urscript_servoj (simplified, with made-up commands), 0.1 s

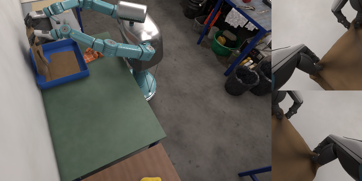R joints 129 26 -95 62 49 -35 46, 828 -169 1158, 73 1 -69, 67 21 71, 2, tips 16 32 125, 22 49 125, 7 50 126. L joints 130 0 -100 43 46 -41 59, 828 12 1157, 73 0 -69, -68 17 -72, 2, tips 16 -33 124, 21 -50 126, 9 -50 126. Torso joints 148. Base. Camera 663 1007 1977, -29 -45 -84, -90 43 8
right: servoj([2.2443, 0.4504, -1.6592, 1.0745, 0.8508, -0.6153, 0.8080])
right: rq_move(248)
right: set_thumb([0.016, 0.032, 0.125])
right: set_index([0.022, 0.049, 0.125])
right: set_middle([0.007, 0.050, 0.126])
left: servoj([2.2661, -0.0017, -1.7488, 0.7546, 0.8036, -0.7132, 1.0245])
left: rq_move(248)
left: set_thumb([0.016, -0.033, 0.124])
left: set_index([0.021, -0.050, 0.126])
left: set_middle([0.009, -0.050, 0.126])
set_torso([0.148])
set_base([0.000, 0.000, 0.0000])

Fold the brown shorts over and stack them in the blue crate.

right: servoj([2.1836, 0.4259, -1.6500, 1.0215, 0.7323, -0.5568, 0.8752])
right: rq_move(255)
right: set_thumb([0.019, 0.066, 0.110])
right: set_index([0.018, 0.026, 0.113])
right: set_middle([0.005, 0.038, 0.119])
left: servoj([2.2105, -0.0240, -1.7629, 0.6916, 0.7094, -0.6417, 1.0862])
left: rq_move(255)
left: set_thumb([0.019, -0.066, 0.109])
left: set_index([0.018, -0.027, 0.113])
left: set_middle([0.005, -0.038, 0.119])
